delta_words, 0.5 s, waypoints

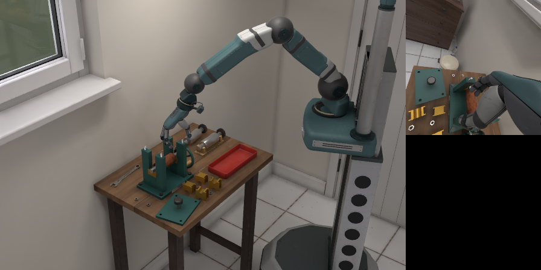R -85 1047 1677, 23 97 2, -96 23 -18, 57, tips 15 11 124, 24 82 126, 6 83 125. Base. Camera 1266, 0 52 85, 100 0 0

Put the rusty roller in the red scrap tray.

R left 26 up 1 away 20 tipnear 4 cw 18 tipright 8 open 1t500500500i500501500m500501500 B500500500
